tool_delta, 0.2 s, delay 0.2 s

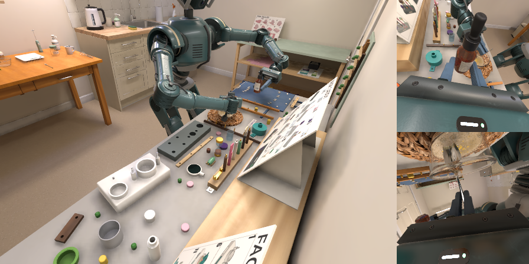R 189 493 995, 13 30 94, -99 -1 14, 7. L 335 428 1009, -67 48 -57, -65 2 76, 35. Base. Camera 605, 2 59 81, 100 -4 0

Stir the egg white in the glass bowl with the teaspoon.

R493500523500500500494 L500500500500500500465 B500500500
